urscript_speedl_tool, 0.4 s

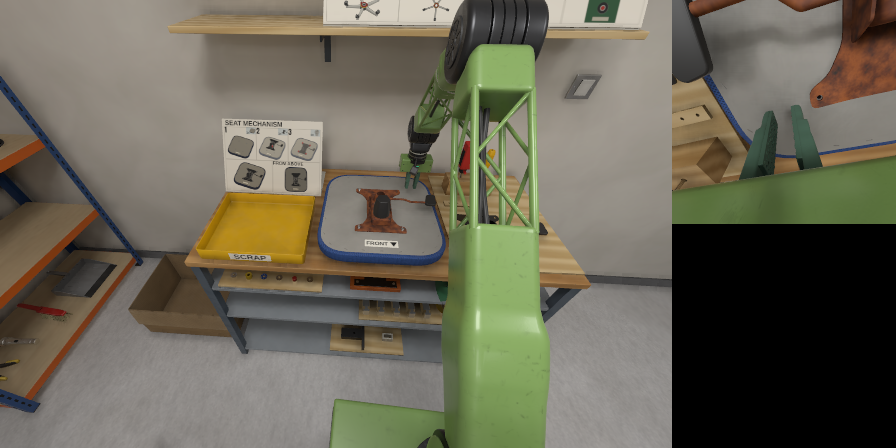R 293 650 887, 0 100 0, -100 0 6, 20. Base. Camera 1534, 0 69 72, 100 0 0

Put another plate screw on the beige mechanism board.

speedl(in_tool([0.000, 0.232, -0.015, 0.00, 0.00, 0.00]), a=5)
rq_move(207)
set_base([0.000, 0.000, 0.000])
